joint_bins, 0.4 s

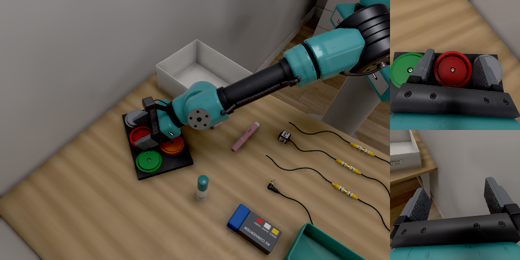R joints -22 20 132 34 -39 113, 555 -139 273, 90 14 -42, 33 -85 42, 94. L joints 14 68 48 127 -3 32, 944 359 53, 86 9 -51, 10 -99 0, 66. Camera 860 807 677, -8 -58 -81, -99 10 3

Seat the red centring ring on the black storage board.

128 128 128 128 128 128 255 128 129 127 125 128 131 153
